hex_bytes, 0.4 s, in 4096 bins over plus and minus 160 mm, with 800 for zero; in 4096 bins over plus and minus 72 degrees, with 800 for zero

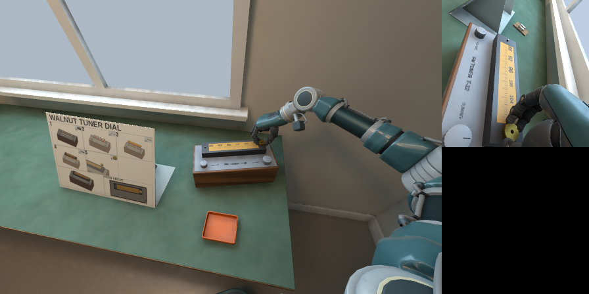R 160 478 476, 0 100 0, -94 0 33, 16, tips 16 33 123, 24 64 125, 6 63 124, -10 42 56, -22 41 51. Base. Camera 1430, 0 73 68, 100 0 0

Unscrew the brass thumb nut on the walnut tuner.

7F58088087FE7FB2C7FD9800800800800800800800800800800800800800800800800800800
